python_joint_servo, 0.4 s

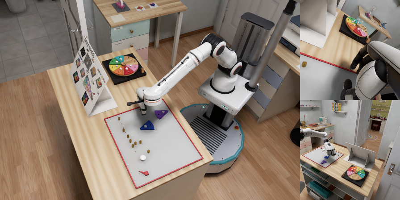R joints 10 37 77 -68 105 93, 619 -240 76, -2 -4 -100, -60 -80 4, 19, tips 24 38 154, 24 96 156, 9 62 105, -14 57 94, -30 56 84. Torso joints 464. Base. Camera 1360 394 1267, -52 -40 -75, -65 75 5
arm.servo_j([0.176, 0.647, 1.341, -1.180, 1.832, 1.618])
arm.gripper.move(0.019)
arm.move_thumb(0.024, 0.038, 0.154)
arm.move_index(0.024, 0.096, 0.156)
arm.move_middle(0.009, 0.062, 0.105)
arm.move_ring(-0.014, 0.057, 0.094)
arm.move_little(-0.030, 0.056, 0.084)
torso.move(0.464)
base.move(0.000, 0.000, 0.000)

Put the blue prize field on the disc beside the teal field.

arm.servo_j([0.080, 0.885, 0.989, -1.241, 2.217, 1.615])
arm.gripper.move(0.020)
arm.move_ring(-0.014, 0.057, 0.093)
arm.move_little(-0.030, 0.055, 0.084)
